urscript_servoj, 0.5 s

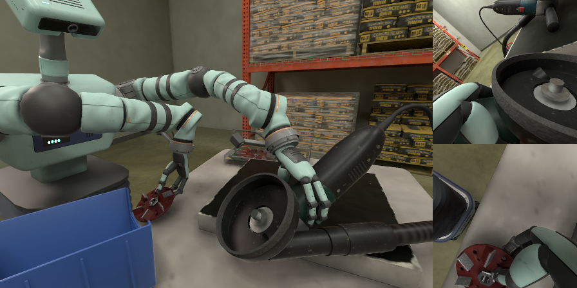R joints 113 9 -86 73 135 -113 49, 426 80 784, -21 -75 -62, 17 60 -78, 12, tips 12 28 104, 18 52 104, 2 52 103. L joints 115 37 -107 49 129 -38 11, 775 84 836, 7 -7 -100, -87 48 -9, 56, tips 0 -6 103, 20 -73 106, 5 -75 106. Torso joints 112. Camera 857 -287 1066, -54 79 -27, 83 56 -3
servoj([1.9778, 0.1544, -1.5037, 1.2745, 2.3647, -1.9692, 0.8627]) # right
rq_move(218) # right
set_thumb([0.012, 0.028, 0.104]) # right
set_index([0.018, 0.052, 0.104]) # right
set_middle([0.002, 0.052, 0.103]) # right
servoj([2.0012, 0.6422, -1.8711, 0.8517, 2.2589, -0.6578, 0.1910]) # left
rq_move(79) # left
set_thumb([0.000, -0.006, 0.103]) # left
set_index([0.020, -0.073, 0.106]) # left
set_middle([0.005, -0.075, 0.106]) # left
set_torso([0.112])

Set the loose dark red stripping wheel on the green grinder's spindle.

servoj([1.9936, 0.2601, -1.4543, 1.4001, 2.3350, -1.9207, 0.8801]) # right
rq_move(253) # right
set_thumb([0.015, 0.058, 0.088]) # right
set_index([0.017, 0.035, 0.097]) # right
set_middle([0.004, 0.039, 0.097]) # right
servoj([1.9849, 0.6409, -1.8576, 0.8458, 2.2661, -0.6459, 0.1774]) # left
rq_move(126) # left
set_thumb([0.014, -0.052, 0.090]) # left
set_index([0.018, -0.044, 0.100]) # left
set_middle([0.004, -0.058, 0.103]) # left
